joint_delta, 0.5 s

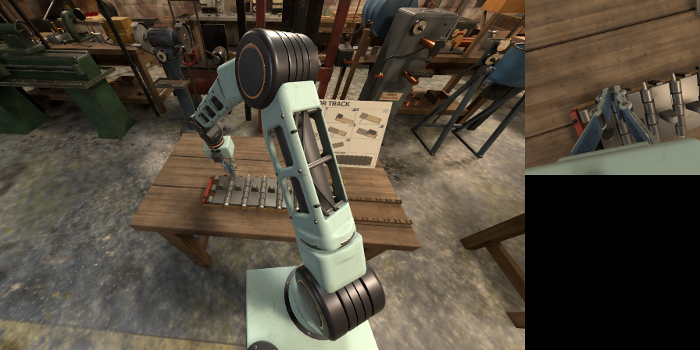R joints -19 39 17 95 -30 52 60, 512 224 63, 11 -17 -98, -15 -98 16, 8. Torso joints 360. Base. Camera -5 128 642, 64 -5 -77, -8 -100 0

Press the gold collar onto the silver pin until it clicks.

R435556467437472595529499 T499 B500500500
